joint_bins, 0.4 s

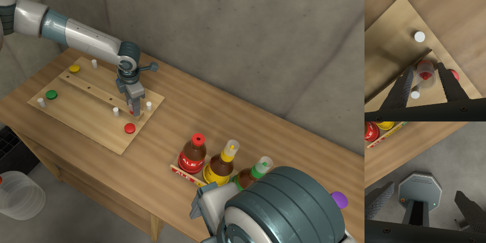R joints 104 18 -80 117 -71 97 -79, 442 -4 387, 0 0 -100, 0 -100 0, 128. L joints 64 83 -89 105 80 -67 33, 442 567 58, 0 0 -100, 16 -99 0, 52. Torso joints 794. Base. Camera 334 -5 848, 28 48 -83, 92 -37 10

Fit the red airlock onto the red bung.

128 128 128 128 128 128 128 255 127 128 128 127 128 129 128 103 128 128 128 128
